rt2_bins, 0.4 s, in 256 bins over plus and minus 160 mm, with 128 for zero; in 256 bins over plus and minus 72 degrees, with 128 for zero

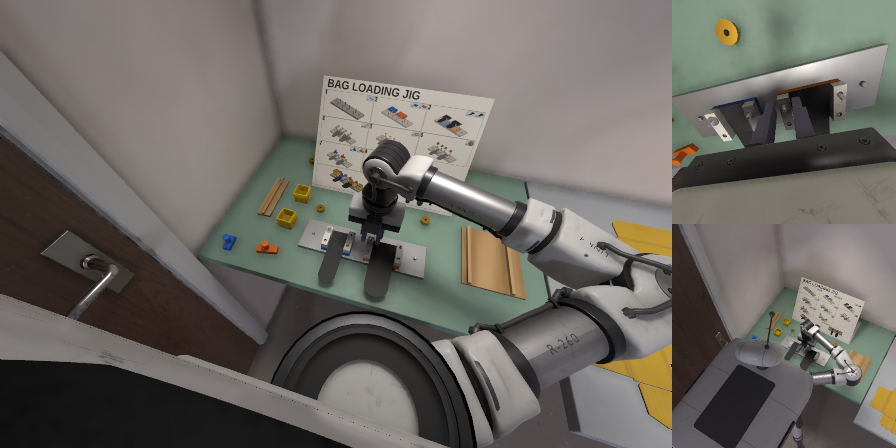R 582 28 871, -1 0 -100, -2 -100 0, 23. Base. Camera 240 20 1376, 57 16 -81, 27 -96 0

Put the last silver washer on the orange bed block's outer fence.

0 128 128 135 128 128 128 191 128 128 128
